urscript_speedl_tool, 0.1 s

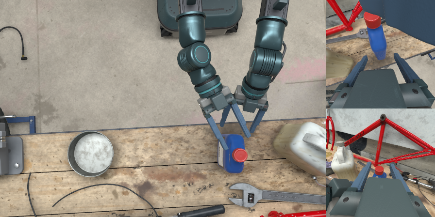R 186 852 -14, 47 24 -85, -88 0 -48, 56. L 220 976 25, -13 76 -64, -98 0 20, 80. Camera 1135, 0 100 8, 100 0 0

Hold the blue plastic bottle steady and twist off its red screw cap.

speedl(in_tool([-0.090, 0.000, 0.018, 0.00, 0.00, 0.00]), a=5) # right
rq_move(76) # right
speedl(in_tool([-0.066, 0.000, 0.077, 0.00, 0.00, 0.00]), a=5) # left
rq_move(0) # left
